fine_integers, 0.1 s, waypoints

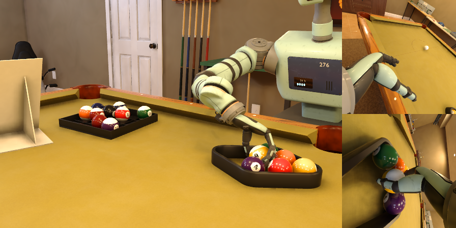R 644 51 41, 37 33 -87, -48 87 12, 26, tips 57 23 96, 17 72 105, 3 52 106. L 243 472 272, 80 -38 -47, -22 -91 35, 81, tips 13 10 103, 18 -89 104, 3 -89 105. Base. Camera 1389 413 379, -73 -63 -27, -66 75 0
64360,5136,4078,-6319,25948,3291,2580,5719,2327,9627,1732,7159,10508,336,5176,10573,24344,47234,27230,23802,-334,13013,8060,1269,1027,10333,1782,-8898,10428,341,-8947,10526,0,0,0

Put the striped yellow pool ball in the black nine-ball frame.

64407,5169,3729,-6316,25959,3262,984,5611,3040,9529,1728,6966,10510,365,5209,10518,24412,47193,27227,23810,-344,13009,8060,1269,1027,10333,1782,-8898,10428,341,-8947,10526,-3,2,1
